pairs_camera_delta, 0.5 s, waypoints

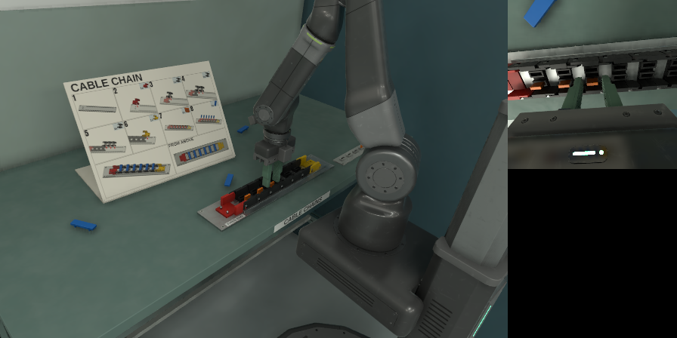R 47 28 1032, -8 85 52, 69 -33 64, 30. Base. Camera 593, 8 -85 -52

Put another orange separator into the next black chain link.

position x=+43 y=-58 z=+5 rotation rx=+0.0 ry=+0.0 rz=+0.0 | base forward=+0 left=+0 turn_left=+0.0
